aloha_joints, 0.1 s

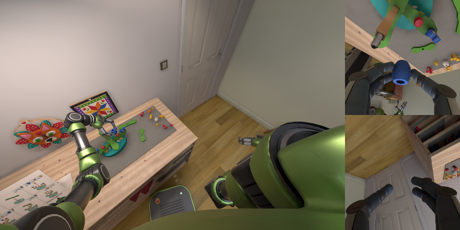R joints 75 -3 110 21 -68 -148, 316 -596 209, 63 16 -76, -1 98 20, 35, tips 0 -27 146, 12 25 147, -12 26 147. L joints 21 27 78 47 -92 154, 598 279 248, -25 -47 -84, 91 -42 -3, 28, tips 0 22 145, 12 -23 147, -12 -23 146. Torso joints 816. Base. Camera 105 -20 963, 58 -16 -80, -26 -97 0
[0.367, 0.466, 1.359, 0.821, -1.600, 2.686, 0.22, 0.000, 0.022, 0.145, 0.012, -0.023, 0.147, -0.012, -0.023, 0.146, 1.304, -0.056, 1.921, 0.371, -1.180, -2.588, 0.28, 0.000, -0.027, 0.146, 0.012, 0.025, 0.147, -0.012, 0.026, 0.147, 0.816, 0.000, 0.000, 0.000]

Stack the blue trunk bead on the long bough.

[0.458, 0.576, 1.308, 0.844, -1.710, 2.671, 0.11, 0.000, 0.015, 0.143, 0.012, -0.018, 0.145, -0.012, -0.018, 0.145, 1.304, -0.056, 1.922, 0.371, -1.180, -2.588, 0.28, 0.000, -0.027, 0.146, 0.012, 0.026, 0.147, -0.012, 0.026, 0.147, 0.816, 0.000, 0.000, 0.000]
